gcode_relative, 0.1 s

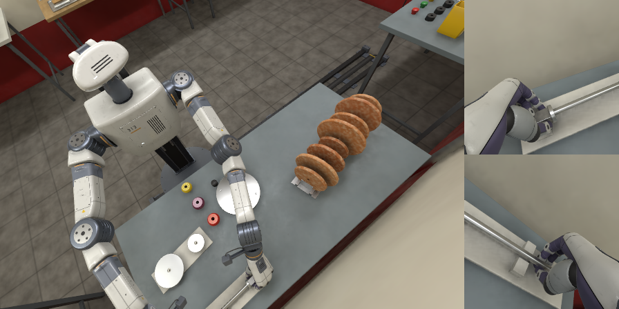R 811 -287 741, 0 -1 -100, 100 4 0, 0, tips 16 47 119, 23 56 123, 6 54 122, -10 40 61, -21 39 55. L 801 -13 752, 2 -42 -91, -100 -4 0, 7, tips 15 -32 125, 15 -64 126, 6 -43 74, -10 -40 66, -22 -39 60. Base. Camera 796 65 1634, -45 17 -87, 59 80 -15

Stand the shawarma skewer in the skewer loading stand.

T1 G91 G1 X-0.1 Y-0.2 Z7.0 A-0.3 B-0.1 C0.0 S0.0
T1 M100 (thumb) -1.0 -9.2 4.3
T1 M100 (index) 1.0 5.8 2.1
T1 M100 (middle) -0.3 3.8 2.3
T1 M100 (ring) 0.0 0.0 3.1
T1 M100 (little) -0.3 0.1 1.6
T2 G91 G1 X0.0 Y-0.2 Z5.8 A-0.2 B0.1 C0.0 S0.0
T2 M100 (thumb) 0.5 -5.5 -2.8
T2 M100 (index) 0.6 5.5 -2.3
T2 M100 (middle) 0.1 0.1 -1.2
T2 M100 (ring) 0.0 0.0 -2.1
T2 M100 (little) 0.4 0.0 -1.6
